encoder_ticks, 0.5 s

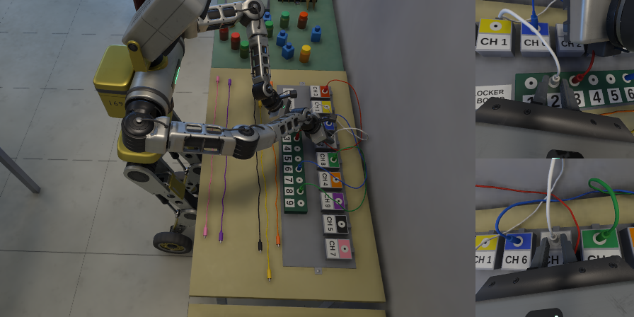R joints 77 -5 -109 45 54 -40 62, 653 57 53, 65 16 -74, 24 -97 0, 23. L joints 86 32 -120 106 26 -54 97, 516 102 54, 66 -12 -74, -18 -98 0, 23. Torso joints 431. Base. Camera 381 -786 1205, -5 52 -85, 99 11 0
2926,1987,810,2556,2665,1593,2750,23,3028,2412,678,3253,2348,1434,3147,23,431,0,0,2048

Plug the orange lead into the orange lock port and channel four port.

3045,2088,806,2757,2778,1481,2656,23,3176,2454,655,3346,2552,1417,2986,23,431,0,0,2048
